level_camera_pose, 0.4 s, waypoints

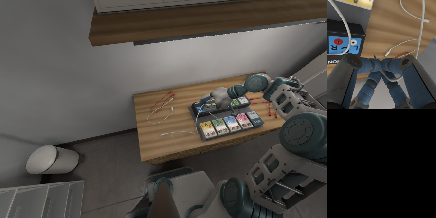R 227 536 332, -53 84 12, -81 -55 22, 5, tips 0 -12 155, 12 0 158, 0 12 157, -11 0 158. Base. Head 78 60. Camera 698, 0 87 50, 100 0 0
R557634333447584512419445522005t500500500i500500500m500500500r500500500 B500500500 E500500

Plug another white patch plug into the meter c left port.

R563644338446583510420445525000t500528481i455500460m500457462r544500460
